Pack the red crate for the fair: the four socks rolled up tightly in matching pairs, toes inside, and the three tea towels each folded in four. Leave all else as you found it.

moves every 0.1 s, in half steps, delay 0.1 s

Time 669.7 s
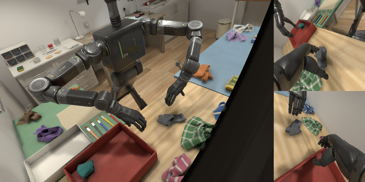C540 R465664374507600499598493479060t515510625i521585626m504584625r487585622l472587610e363602392 L524675424507600502593493536096t515511623i521398625m504396625r488395622l472398604e569604499

R502496504 L502496504
L504496505
L504498505
hold
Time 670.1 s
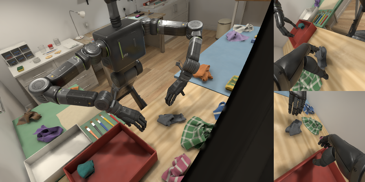C540 R466664374507600499598493479060t515510625i521585626m504584625r487585622l472587610e363602392 L525674424507600502593493536096t515511623i521398625m504396625r488395622l472398604e569604499

hold
hold
L487502490t500502500i500497499m500498500r500498500l500498499
L472506476
R501498503 L459514464500502500500i500497499m500498500e475508452
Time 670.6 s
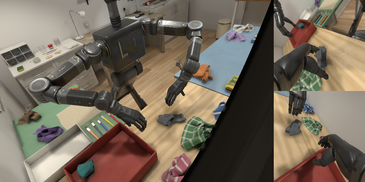C540 R466664374507600499598493479060t515510625i521585626m504584625r487585622l472587610e363602392 L524675423507600502593493536096t515511623i521397625m504396625r488395622l472398603e569605498

L452520455t500501500e467510443
L449528453500502500500
L451532457498502499500
L461540465498502499500
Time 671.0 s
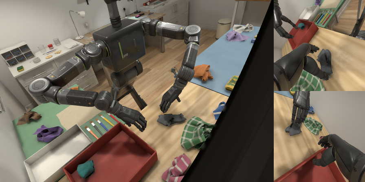C540 R466664374507600499598493479060t515510625i521585626m504584625r487585622l472587610e363603392 L514679414507600503593492535096t515513623i521394624m504394626r488393622l472396602e562608487

L470544473498502499500
L480548483500502500500
L486548492498502499500e476526481
L494550499499502497500
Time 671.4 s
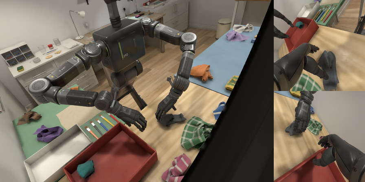C540 R466664374507600499598493479060t515510625i521585626m504584625r487585622l472587610e363603392 L507689407507600503594492534096t515512623i521394624m504394626r488393622l472396602e555615480

L497548501
L499542502
L501530503499500497500
L501514503
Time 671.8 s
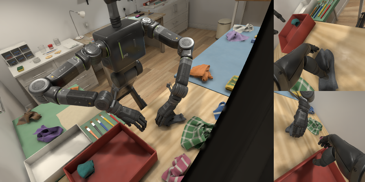C540 R466664374507600499598493479060t515510625i521585626m504584625r487585622l472587610e363603392 L506699407509600503594491533096t515512623i521394624m504394626r488393622l472396602e551621478

L501504503
hold
Lm500499500
Lt500498501i500502501m500502500r500502500l500501501
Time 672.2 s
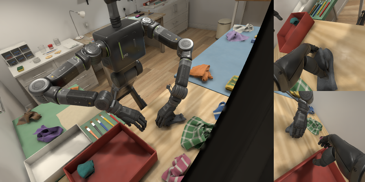C540 R466664374507600499598493479060t515510625i521585626m504584625r487585622l472587610e363603392 L507701407509600503594490533096t515512623i521394624m504394625r488393622l472396602e550622478

L500500500501500498500t500493502i500503501r500506500l500504502
L500498500502500497500t500486503i500507502m500504500
L500498500501500494500t500480504i499511503m500507501r500506500l500504502
L502498501501500494500t500483503m500508501r500505500l500503502
L501498503503500495500t500488502i500507502m500508501
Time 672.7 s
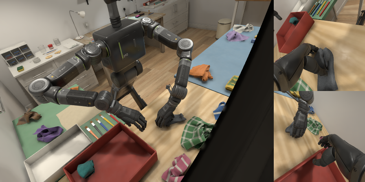C540 R466664374507600499598493479060t515510625i521585626m504584625r487585622l472587610e363603392 L506701406511599503594488533086t515500626i521401626m504396625r488400622l472400605e550621477

L501498503503500495500
L501498503501500494500i500502500
L501498503501500494500l501501500
Lr500501500
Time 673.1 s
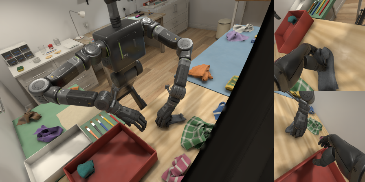C540 R466664374507600499598493479060t515510625i521585626m504584625r487585622l472587610e363603392 L506701406514599505593485532068t515488628i521408628m504402625r488403622l472402606e549620476

L499500502502500497500i500501500l500501500
L499500502503500495500t500499499m500502500
L499500502501500494500i500501500
L499500502501500494500
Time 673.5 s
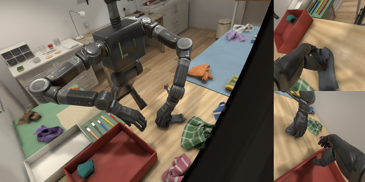C540 R466664374507600499598493479060t515510625i521585626m504584625r487585622l472587610e363603392 L506700406517598506593482532066t515488628i521409628m504403626r488404622l472404606e548619474

L499500502t500499499i500502499m500502500r499502500l500501501
L497500501501500494500i500503499m500503500r499503500l500502501
L496500502501500494500t500498499
L498500503501500494500t500497499i500504500m500504500r500504500l500503501
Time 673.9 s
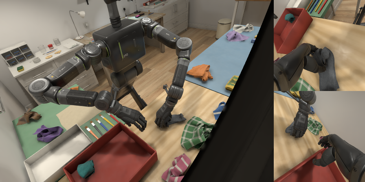C540 R466664374507600499598493479060t515510625i521585626m504584625r487585622l472587610e363603392 L505700406520598506592479532064t515486627i521409627m504405625r487406622l472404607e547618473

L501500503502498492500t501496499i500505500m500504500r500504500l500503501e489486487
L499500502502500492500t501495499i500507500m500506500r500506500l500505502
L499502502502500492500t501492498i500511499m500508500r500507500l501507502
L499500502502500492500t500490497i500512498m500511499r500511500l501511501
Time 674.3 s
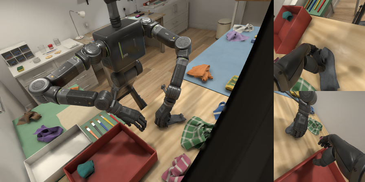C540 R466664374507600499598493479060t515510625i521585626m504584625r487585622l472587610e363603392 L505700406524597508591475532055t516482625i521413626m504410625r487410622l472409608e546615471

L501500503502500492500t500490497i500512498m500511499r500511500l500511500
L499498502t500490497i500511498m500511499r500512500l500511500e492504493
L499496502501500498500t500496500i500506500r500509500l500508500
Lt500501500m500505500r500507500l500507500
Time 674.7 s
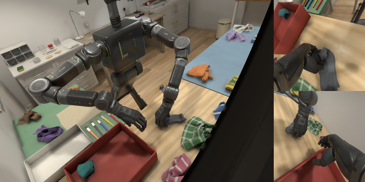C540 R466664374507600499598493479060t515510625i521585626m504584625r487585622l472587610e363603392 L505700406528596509590470532030t516471622i521427624m504423625r487423622l472422609e544615470

Lt499504501r500505500l500505500
L499498502m500503500r500505500l500505500
Lt500503501m500502500
Lt500503501
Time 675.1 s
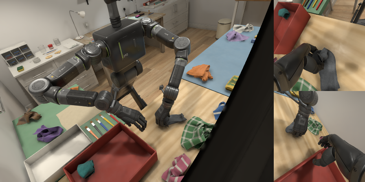C540 R466664374507600499598493479060t515510625i521585626m504584625r487585622l472587610e363603392 L505700406528595510590470532028t515472623i521430625m504428624r487431622l473430609e544615470

L498498503
Lm500500501r500501500l500501500
L499498502
Lt500501500
hold
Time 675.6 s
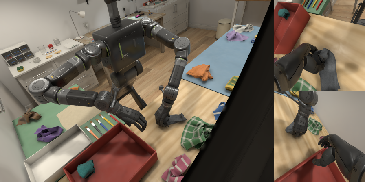C540 R466664374507600499598493479060t515510625i521585626m504584625r487585622l472587610e363603392 L504700406528595510590470532031t515475624i521430625m504429625r487434622l473432609e544615470

L501498503t500498500i500501500m500501499r500501500
L502500504499500502500t500493499i500503500m500502499
L504502505497500505500t501488498i500506499m500503499
L505500503497500510500t501488497i500506499m500504499l500501500
L505498503496500511500t501490498i500506499m500504500r500502500l500502500
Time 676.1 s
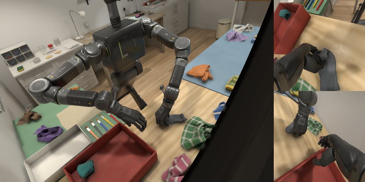C540 R466664374507600499598493479060t515510625i521585626m504584625r487585622l472587610e363603392 L505701406526596508591473532021t516469623i521434624m504432624r487435622l473432609e545616471

L505496503494500513500i500505499l500503500
L502494504496500514500t500495499m500503500r500503500
L502496504496502514500t500495499i500505500m500503500l500503500
L502496504496502514500i500505499m500503499r500503500
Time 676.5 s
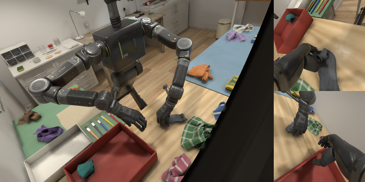C540 R466664374507600499598493479060t515510625i521585626m504584625r487585622l472587610e363603392 L505700406517598506593483533013t516464622i521437624m505435625r487437622l472435609e548619474

L505494503494502517500t501494498m500503499l500502500
L505494503492502521500t501493498i500505498m500504499r500503500l500502500
L505494503492504525500
L505494503491504527500
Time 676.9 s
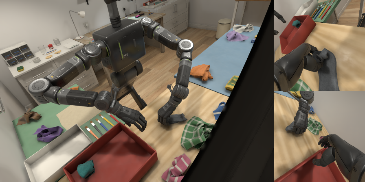C540 R466664374507600499598493479060t515510625i521585626m504584625r487585622l472587610e363603392 L505700406503600501595497531010t516463622i521438624m504437624r487440622l472438609e550623478

L505494503491504527500i499505499
L505494503492504528500
L505494503492504528500l500501500
L508494502491504527500
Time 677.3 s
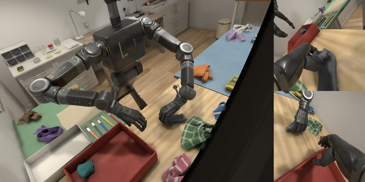C540 R466664374507600499598493479060t515510625i521585626m504584625r487585622l472587610e363603392 L506699406482598495594519528009t516462622i521439624m504438624r487441622l472439609e550631483

L508494502492504528500i500505499
L505496503493504526500
L505496503493504526500m500503500r500501500
L506496501494506529500
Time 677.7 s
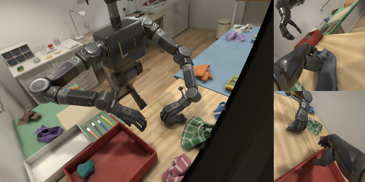C540 R466664374507600499598493479060t515510625i521585626m504584625r487585622l472587610e363603392 L506698406463592490589538524009t516462622i521439625m504438624r487441622l472439609e548637485

L508496502494506529500t500493498l500501500
L508498502494504525500i500505499m500503499r500501499
L506498501495504520500
L504498500496504519500t500493498i500506498r500501500l500501500
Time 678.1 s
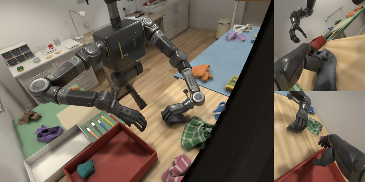C540 R466664374507600499598493479060t515510625i521585626m504584625r487585622l472587610e363603392 L507697406445583488580556519008t516461622i521439625m504439625r487442622l472440609e541641481

L505498503497504517500m500503499r500501500
L501496505497502512500e446482451
hold
hold
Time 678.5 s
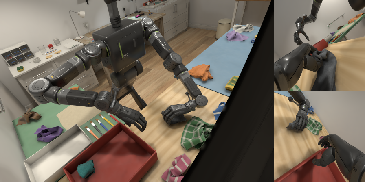C540 R465664374507600499598493479060t515510625i521585626m504584626r487585622l472587610e363603392 L507696406436576487574566516007t516461622i521440625m504439625r487443622l472441609e530639472

hold
hold
L503496502501502494500e528504519
L504494505502502489500e550508537
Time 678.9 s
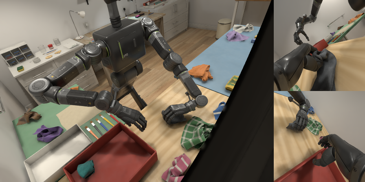C540 R466664374507600499598493479060t515510625i521585626m504584625r487585622l472587610e363603392 L508696406436576487574565516007t516461622i521440624m504439625r487443622l472441609e529638471

L509496508
L512498507m500503499
L510500503499500497500t500496499i500504499m500502499r500499500l500499500
L507498504500502493500t499504501i500499500m500498500r500495500l500494500
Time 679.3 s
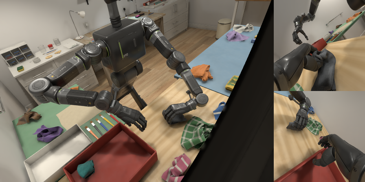C540 R466664374507600499598493479060t515510625i521585626m504584625r487585622l472587610e363603392 L510696407440579488577562516007t516462622i521440624m504439625r487443622l472441609e535639475

L509498505502500489500t499509502i500496501m500496500r500492500l500493500
L511498504503500488500t499509502i500495501l500493500
L509498505503500488500t499510501i500494500m500496500r500494500l500494500
L507498504503500488500t500505500i500497500r500497500l500497500
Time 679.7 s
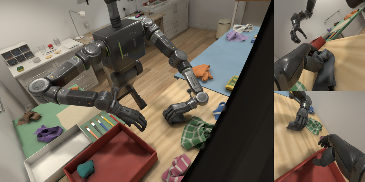C540 R466664374507600499598493479060t515510625i521585626m504584626r487585622l472587610e363603392 L512697407446584490582555516020t515470624i521436625m504435625r487435622l472434609e539639478

L510498503502500489500t500504500i500496500m500496500r500496500l500496500
L510496503500500488500i500498500
L507496504501500487500t500503500i500497500m500496500r500496500l500496500
L509498505503500488500i500498500
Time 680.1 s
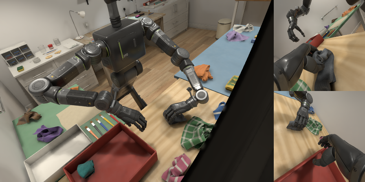C540 R466664374507600499598493479060t515510625i521585626m504584625r487585622l472587610e363603392 L514697407454588491587547517029t515475624i521431625m504431625r487431622l472429609e543637480

L509498505503500488500t500503500i500496500m500497500r500496500l500496500
L510498503503500488500
L508498502502500489500t500504500i500496500m500497500r500496500l500496500
L507498504501500491500m500497500
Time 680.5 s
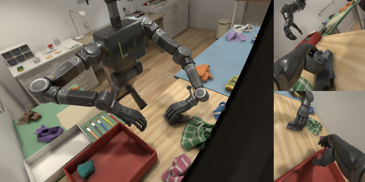C540 R466664374507600499598493479060t515510625i521585626m504584625r487585622l472587610e363603392 L516697408462592493591539518035t515478624i521427625m504428625r487427622l472425610e546635482

hold
hold
hold
hold
L500496504500512504500t501503500i500497500m500497500r500498500l500497500
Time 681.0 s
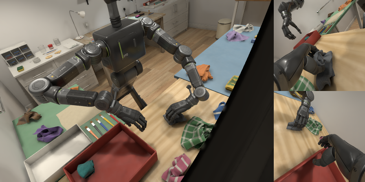C540 R466664374507600499598493479060t515510625i521585626m504584625r487585622l472587610e363603392 L517697408465593493592536518040t514481624i521425625m504425625r487425622l472423610e547635483

L499494506498520511500
L497492505497516512500t500505500i500495500m500495500r500495500l500495500
L498492503498506511500t500502500i500498500m500498500r500497500l500498500
L498492503t500505500i500495500m500495500r500494500l500495500
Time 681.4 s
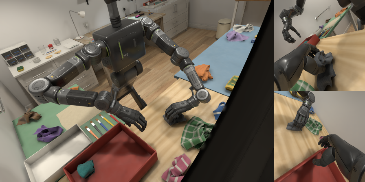C540 R466664374507600499598493479060t515510625i521585626m504584626r487585622l472587610e363603392 L516696409458591496590542508048t515485624i521422625m504421625r487421622l472419610e542634477

L496494502t500502500i500498500m500498500r500498500l500498500
L496496502500500496500t500506500i500494500m500494500r500494500l501494500
L492496502501500491500t500502500i500498500m500498500r500499500l501499500
L492496502502500489500t500507500i500494500m500494500r500494500l501497500
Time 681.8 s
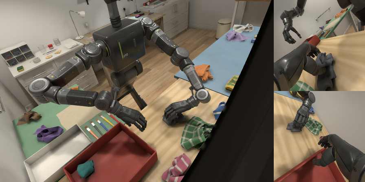C540 R466664374507600499598493479060t515510625i521585626m504584625r487585622l472587610e363603392 L515695409458591496590542508057t515489624i521417625m504417625r487416622l472413610e542634477

L492498502502500489500t500502500i500498500m500499500r500498500
L492498502501500491500t500507500i500493500m500493500r500493500l500495499
L493498503501500491500t500502500i500498500m500498500r501498500l500498499
L495498501500500493500t500507500i500493500m500493500r501493500l500493498
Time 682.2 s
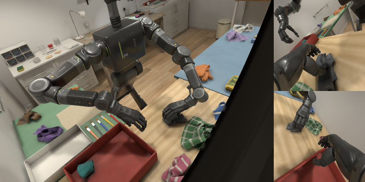C540 R466664374507600499598493479060t515510625i521585626m504584625r487585622l472587610e363603392 L514696409465594497593535508067t515494624i521412625m504412625r487411622l473411609e544634479

L492498502501500491500
L490502501501500482500r500496500e513484501
L490504501501500475500m500498500e516476500
L490506501501500471500t500503500i500498500m500497500r500498500l499496498
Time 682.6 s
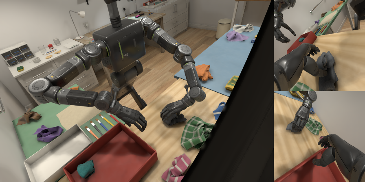C540 R466664374507600499598493479060t515510625i521585626m504584625r487585622l472587610e363603392 L512696408475597498597525509078t515499624i521406625m504407625r488406622l473407608e547632480

L491510504502500469500
L492510502502500469500
L493510500502500469500
L493512500502500469500
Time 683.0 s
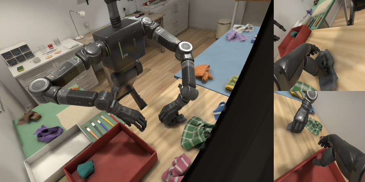C540 R466664374507600499598493479060t515510625i521585626m504584626r487585622l472587610e363603392 L512699408498600500600502509083t515502624i521405625m504404625r488404622l473406607e549627479

L496512502500500472500
L498506503500500484500
hold
hold
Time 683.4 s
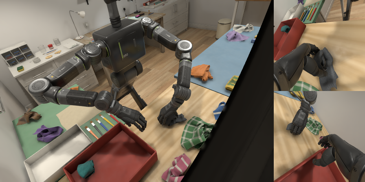C540 R466664374507600499598493479060t515510625i521585626m504584625r487585622l472587610e363603392 L511701408514599501599486509083t515502624i521405625m504404625r488404622l473406607e548623476

L501498503
hold
L499498502501500498500t500497500i500501500m500501500r500505500l499501501
L498498503499500497500t500493501i499503500m500502500
L498498503500500496500t501488501i499506501m500504500r500505500l500502501
L498498503t501488501i500507501m500504501r500503500l500502501
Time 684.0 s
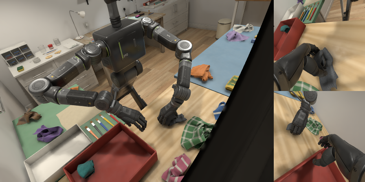C540 R466664374507600499598493479060t515510625i521585626m504584625r487585622l472587610e363603392 L511701408515599502598485509079t515500624i521406625m504405625r488408622l472407608e547623476

L497498501500500496500t500491500m500504500r500503500
Lt500494500i500505500m500504500r500503500l500503501
L499500502500500496500t500495499i500504499m500504499r500504500l500503501
L498500503500500496500t500495499i500505499m500505500r500504500l500504500
